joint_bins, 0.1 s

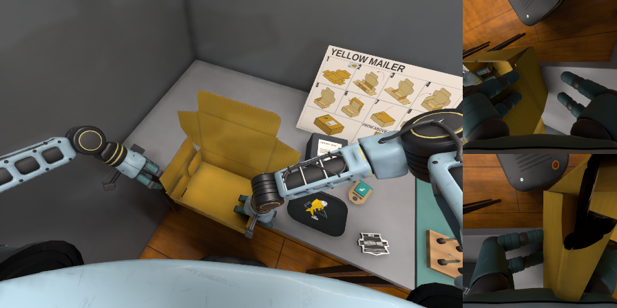R joints 77 19 -128 108 60 -55 32, 296 -53 795, 0 2 -100, 32 95 2, 3, tips 19 -1 106, 19 19 107, -19 19 107, -19 0 105. L joints 7 75 -36 112 96 -56 -105, 359 250 887, 2 -53 -85, 54 72 -44, 56, tips 18 37 119, 19 -36 119, -19 -36 118, -19 36 119. Torso joints 783. Base. Head 6 59. Camera 117 7 1467, 51 5 -86, 10 -99 0

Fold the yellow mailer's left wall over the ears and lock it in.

128 128 128 128 128 128 128 0 128 128 128 128 128 128 128 128 128 128 128 128 135 119 124 127 123 116 145 130 128 128 128 128 128 128 128 128 128 128 128 128 128 128 128 128 128 128
